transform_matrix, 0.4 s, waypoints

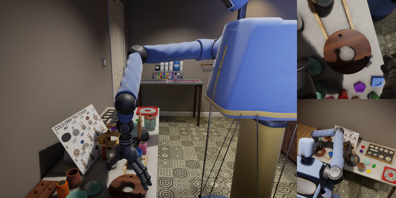R 637 327 77, 0 0 -100, -87 49 0, 152, tips 0 -112 163, 15 110 165, -15 110 165. Base. Camera 517 1047 661, 2 -96 -27, -100 -2 -1
matrix: -0.493 -0.870 0.003 0.637 -0.870 0.493 -0.002 0.327 0.000 -0.003 -1.000 0.077; gripper: 0.152; thumb: 0.000 -0.112 0.163; index: 0.015 0.110 0.165; middle: -0.015 0.110 0.165
base: 0.000 0.000 0.000

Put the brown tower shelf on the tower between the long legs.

matrix: -0.493 -0.870 0.003 0.636 -0.870 0.493 -0.002 0.327 0.000 -0.003 -1.000 0.055; index: 0.015 0.111 0.165; middle: -0.015 0.111 0.165
base: 0.000 0.001 0.000
